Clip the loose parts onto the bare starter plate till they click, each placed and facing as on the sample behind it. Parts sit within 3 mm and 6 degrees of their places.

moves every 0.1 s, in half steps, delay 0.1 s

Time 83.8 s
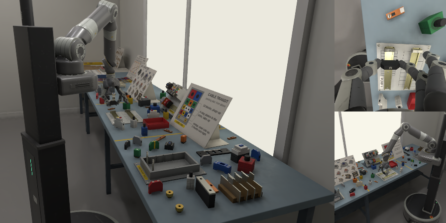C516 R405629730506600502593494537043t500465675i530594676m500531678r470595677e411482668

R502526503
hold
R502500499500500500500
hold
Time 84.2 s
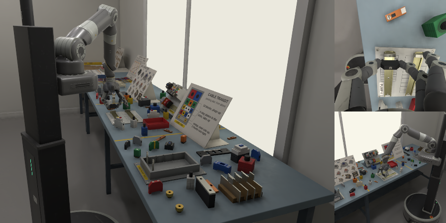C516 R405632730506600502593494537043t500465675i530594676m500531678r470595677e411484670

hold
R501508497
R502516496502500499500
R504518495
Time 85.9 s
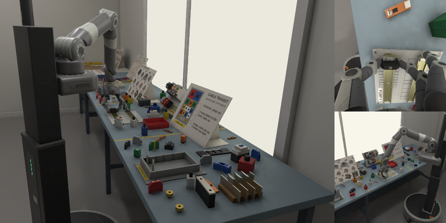C516 R405640730506600502592494538043t500465675i530594676m500531677r470595677e411490672

R500520500
R500526500
R502528499t500527491m500460484
Rt500528490m500457482
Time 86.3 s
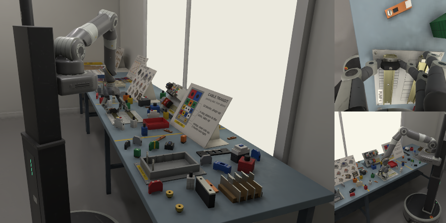C516 R405641730506600503592494538043t500466675i530594676m500532677r470595677e411491673

R503526501t500530489m500454480
Rt500531489m500453479
Rt500533488m500451477
R503524501m500450477
R503516501
R503506501
R503500501
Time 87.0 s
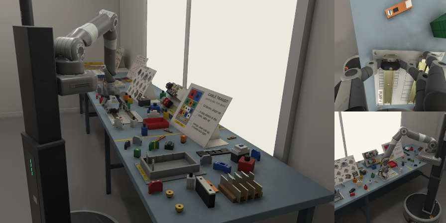C516 R405641730505600503593494538042t500466675i530594676m500532677r470595677e411491673

R501494502
R501494502
R500494500
Rt500533488m500453478
hold
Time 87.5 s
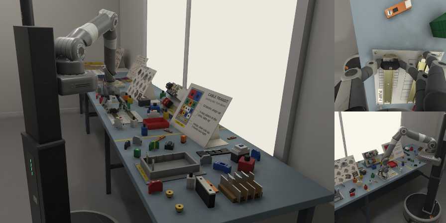C516 R405640730506600502592494538043t500465675i530594676m500532677r470595677e411490672

Rt500524492m500464486
R500496500t500508498m500487497
R500498500t500499500m500501500
R500500500t500498500m500502500
Rt500498500m500503500
Rt500497500m500503500
Rt500492500i500514493m500508500r500515492
Ri500517491m500507500r500517491
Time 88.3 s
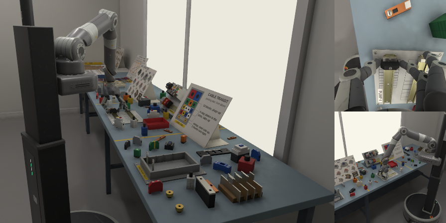C516 R405640730506600502592494538054t500460675i530597675m500537678r470598675e411490672

Rt500496500i500517490r500516490
R502498499t500497500i500516489m500504500r500513491
R502480499t500496500i500514490m500504500r500511492
R501458497i500510492m500504500r500510491e509470484
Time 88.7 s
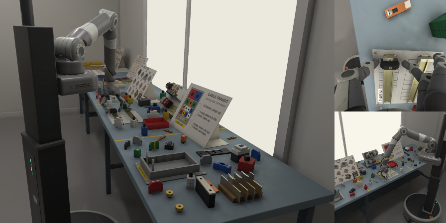C516 R405638730506600502592494538065t500455675i530619661m500543678r470619662e411489672

R508432490e514448471
R520414476r500505496e517430457
R541424450r500503497e528428445
R559448426501500502500i500501499
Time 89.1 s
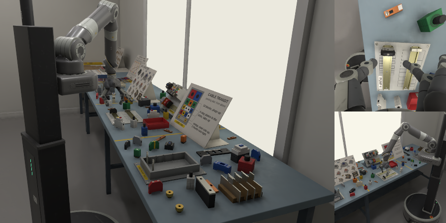C516 R410622724506600503592493537070t500452675i530624657m500545678r470620661e415475663

R570474411r500505496
R576492405499500503500r500503497
R576500405499500503500
R576500405501500502500r500505496
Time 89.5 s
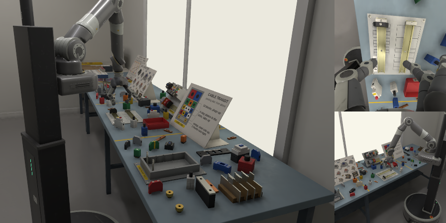C516 R428619701504600504592494538070t500452675i530625657m500546678r470618663e424465650

R574500403501500502500
R574500403501500502500e553484440
R576500405501500502500r500505496
R576500405
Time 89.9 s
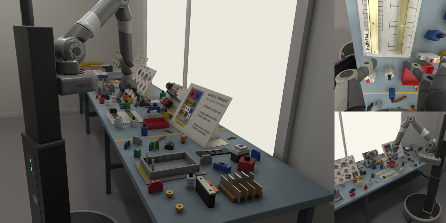C516 R443619682503600506592495538070t500452675i530625657m500546678r470623658e435460636

R576500405501502502500r500502498
R576500405502502503500
R576500405502500503500
R576500405
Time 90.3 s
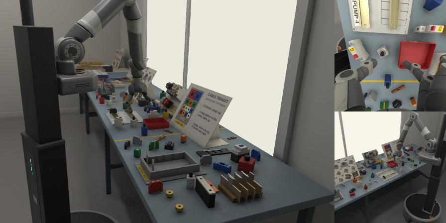C516 R460619661501600508593496538070t500452675i530625657m500546678r470625657e446459619

R574500406501500502500
R574502406502500503500e547514388
R577500404e541518383
R577500404502502503500e530518388
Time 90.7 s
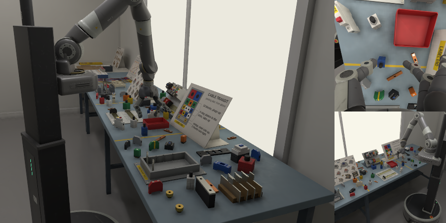C516 R477619640500600509592497538070t500452675i530625657m500546678r470625657e456461595

R576500405e522522393
R574500406503500501500e515524398
R576500405503500501500
R577500404502500503500
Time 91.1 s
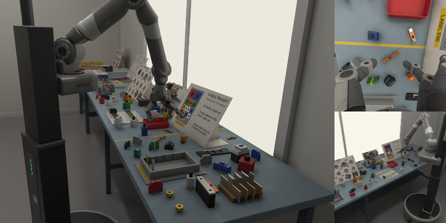C516 R493619619498599511593498538070t500452675i530625657m500546678r470625657e459467572

R576500405
R574500406503500501500
R574500406503500501500
R576500405501500502500e500542437
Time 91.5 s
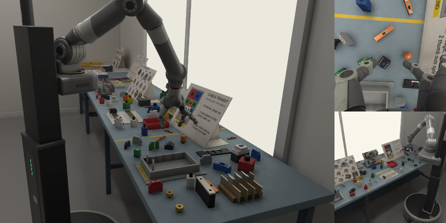C516 R510619597496599513593499538070t500452675i530625657m500546678r470625657e459474554

R576500405501500502500e502546443
R576500405e503546452
R576500405502500499500
R574500406503500501500
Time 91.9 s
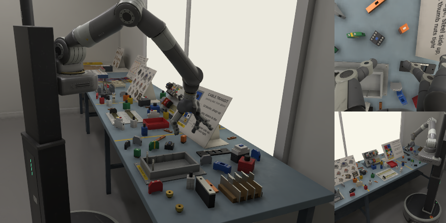C516 R527619576495599515593499538070t500452675i530625657m500546678r470625657e460485543

R574500406
R575502408
R568504415500502500500
R559508426
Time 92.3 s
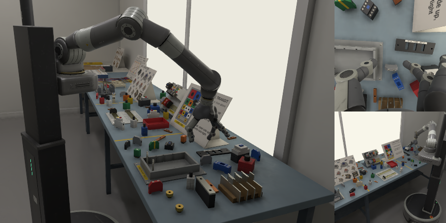C516 R543619556493598516593500538070t500452675i530625657m500546678r470625657e464498539

R539520454
R516530482
R503520498
R500506500
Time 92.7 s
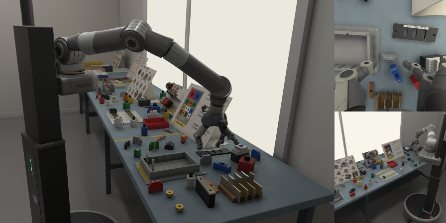C516 R548624549493598516593500537070t500452675i530625657m500546678r470625657e467507540

hold
hold
hold
R497518502497498507500
R494538502495498511500e520546515
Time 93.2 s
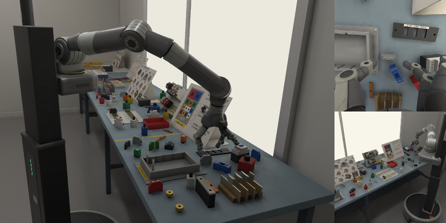C516 R548625549492598515593502538070t500452675i530625657m500546678r470625657e468508541

R494554502495498511500e518554516
R494560499497500509500
R496554501
R498540501
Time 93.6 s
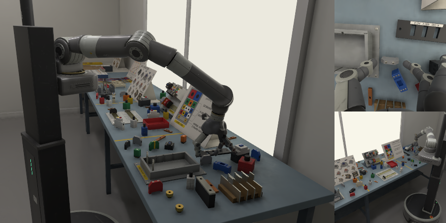C516 R547638549485598513592509538070t500452675i530625657m500546678r470625657e472520545

R500518500
hold
R500500500
hold
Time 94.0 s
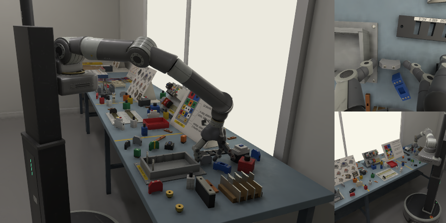C516 R547640549485598513592509538070t500452675i530625657m500546678r470625657e472522545

hold
hold
Rt500504500m500496500
Rt500512500m500488500
hold
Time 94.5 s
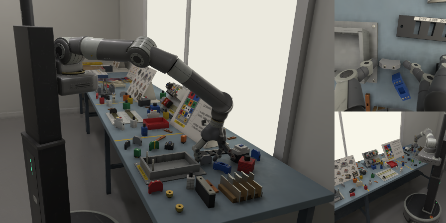C516 R547640549485598513592509538062t500456675i530625657m500542678r470625657e472522545

Rt500509499i500498502m500487498r500497502
Rt500521495i500493506m500469490r500494505
Rt500533489i500493506m500450478r500493506
Rt500536487i500492506m500448475r500492506
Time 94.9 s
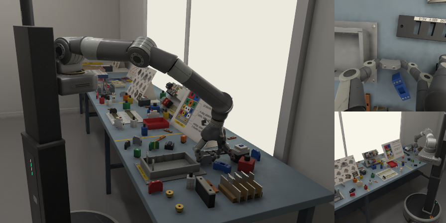C516 R547640549485598513592509538050t500462675i530621660m500535677r470621660e472522545

Rt500537486i500492506m500448475r500492506
Rt500534488i500492506m500450478r500492506
Rt500532489i500492505m500452479r500492505
Rt500531490i500492505m500454481r500492505
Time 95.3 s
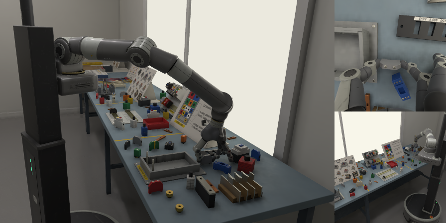C516 R547640549485598513592509538049t500463675i530610668m500535677r470610668e472522545

R500496500t500530491i500492505m500455482r500492505
R500478500t500529491i500492505m500456482r500492505
R498454501500498500500i500492504r500492504
R493426507500496500500r500494503
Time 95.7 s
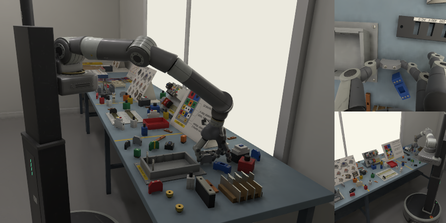C516 R547637549485598513592509538049t500463675i530602673m500536678r470602673e471518545

R485406517500492500500t500528491i500496502r500495502
R466406543500482500500i500496501r500496502
R447420568501472502500e471404500
R435452586501466502500m500457483e475422505
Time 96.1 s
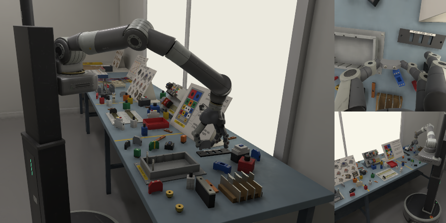C516 R539616558484598511586508550049t500463675i530594676m500535677r470595676e466497544

R426480594499464503500e482436517
R422494599499460503500e488448525
R422498602501456502500e490456528
R422500599500454500500e495462532
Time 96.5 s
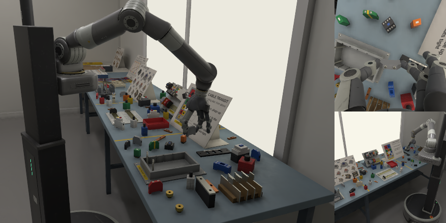C516 R522613580482598505566509574049t500463675i530594676m500536678r470594677e463484549

R421500597500452500500e499466537
R422500599501448502500e502472542
R422500599501446502500e503478547
R421500597501446502500e506482552
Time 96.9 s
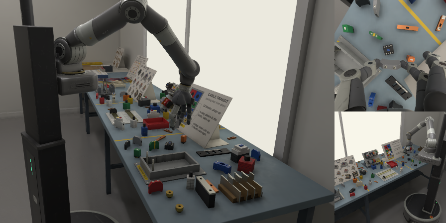C516 R507613599481598499537508592049t500463675i530594676m500536678r470594677e463477558

R422498599501444502500e507484556
R422498599500442500500e508486562
R422500599500442500500e509490566
R421500597501442502500e508494572
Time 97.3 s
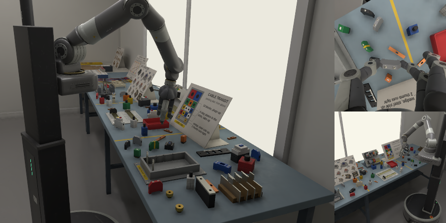C516 R490613621484598490494509599049t500463675i530594676m500536678r470594677e464473572

R421500597501442502500e506496576
R421500597500440500500e504500580
R421500597500440500500e503504583
R420498599501442502500e500506585
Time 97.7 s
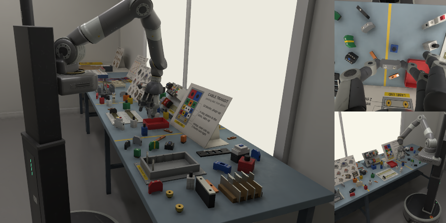C516 R472614642489598484450509586049t500463675i530594676m500536678r470594677e465473590

R421500597501442502500e496508590
R421500597501442502500e490512592
R420500599500444500500e485514592
R421500597502446499500e481516593
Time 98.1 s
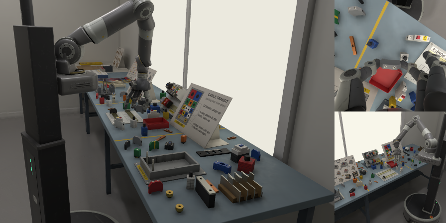C516 R452614667498598480414508551049t500463675i530594676m500536678r470594677e463476611

R421500597503446501500e475518592
R422498595501448502500e470520591
R420498596500450500500e464522590
R421500597502454499500e460526588
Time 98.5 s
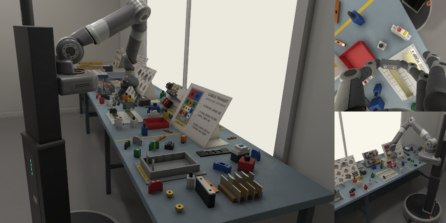C516 R437613686505598481402508517049t500463675i530594676m500536678r470594677e456480632

R421500597503456501500e455526584
R423500596501458502500e450528583
R422504595500460500500e446532580
R427524591502464499500e445546579
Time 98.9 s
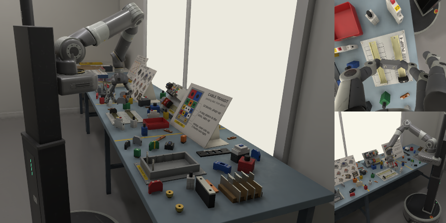C516 R420614708510598483402507483049t500463675i530594676m500536678r470594677e445487651

R434548584503470501500e447558575
R454570563503478501500e458568563
R475582541503486501500e472572548
R490570521e486558529
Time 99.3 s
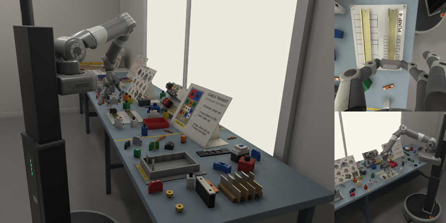C516 R407626724514598486408507463049t500463675i530594676m500536678r470594677e435501665

R498548508e494538516
R501524502
hold
R502500499
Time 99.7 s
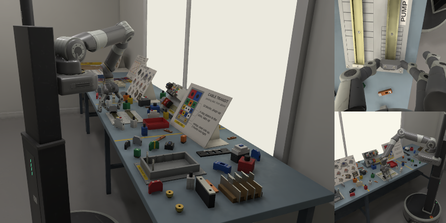C516 R406635726513598487408507462049t500463675i530594676m500536678r470594677e434506667

R502500499500500500500
hold
hold
R500498500
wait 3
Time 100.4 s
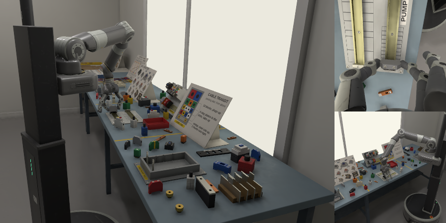C516 R406635726513598487408507462049t500463675i530594676m500536678r470594677e434506667

R503502501
R504506502
R502508503
R499508503
R498510501
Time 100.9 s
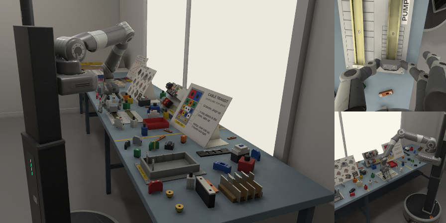C516 R406636727513598487408507462049t500463675i530594676m500536678r470594677e434508667

R500510500
R501512502
R500512500
R502516499
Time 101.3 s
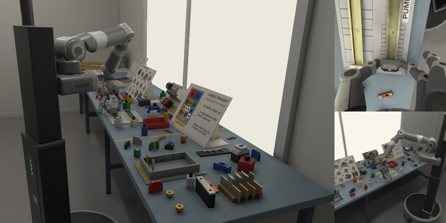C516 R406638727513598487408508462049t500463675i530594676m500536677r470594677e434509668

R502522499
R502526499
R502530499
Rt500529491m500456482
